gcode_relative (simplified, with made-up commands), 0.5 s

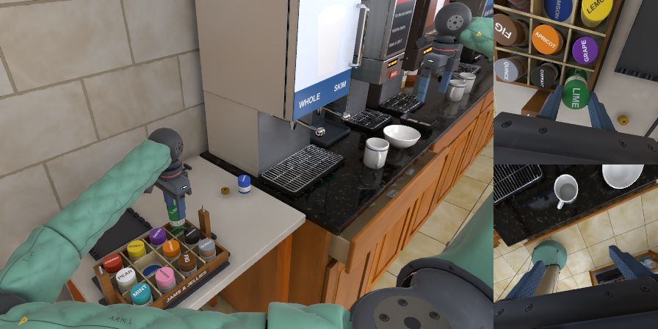R 508 -538 329, 0 0 -100, 0 -100 0, 110. L 739 241 97, 0 0 -100, 98 18 0, 42. Base. Camera 6 503 717, 70 -48 -53, -58 -82 -2

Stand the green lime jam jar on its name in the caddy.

T1 G91 G1 X-0.2 Y-0.3 Z-0.1
T2 G91 G1 X-0.7 Y0.4 Z-12.7 A0.0 B-0.2 C0.0 S36.2
